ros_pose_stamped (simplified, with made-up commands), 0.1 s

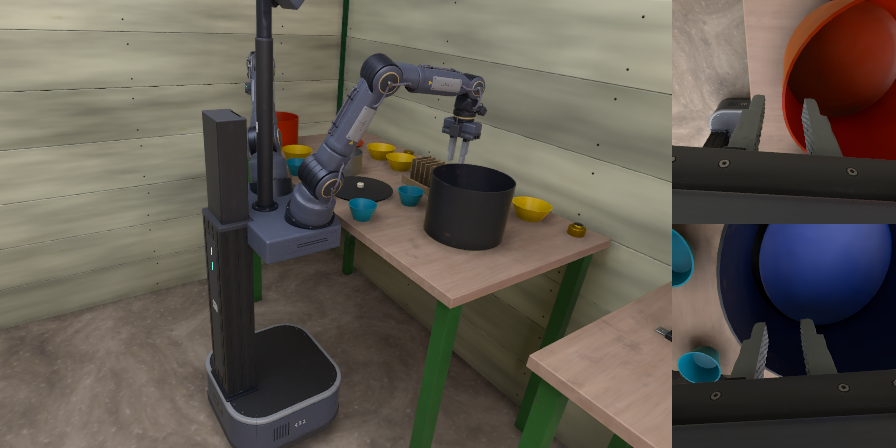R 481 -340 245, 0 0 -100, 18 -98 0, 30. L 272 731 186, 0 0 -100, 100 -8 0, 34. Base. Camera -625 -1304 681, 51 74 -44, 84 -54 6
right_pose: {position: {x: 0.4805, y: -0.3398, z: 0.2454}, orientation: {x: -0.996, y: -0.092, z: 0.002, w: 0.000}}
right_gripper: {position: 0.0296}
left_pose: {position: {x: 0.2720, y: 0.7305, z: 0.1862}, orientation: {x: -0.735, y: -0.678, z: 0.001, w: 0.002}}
left_gripper: {position: 0.0337}
base: {forward: 0.0000, left: 0.0000, turn_left: 0.000}

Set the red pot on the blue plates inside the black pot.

right_pose: {position: {x: 0.4807, y: -0.3396, z: 0.2454}, orientation: {x: -0.996, y: -0.092, z: 0.002, w: 0.001}}
left_pose: {position: {x: 0.2726, y: 0.7307, z: 0.1811}, orientation: {x: -0.735, y: -0.678, z: 0.002, w: 0.002}}
base: {forward: -0.0001, left: 0.0001, turn_left: 0.000}
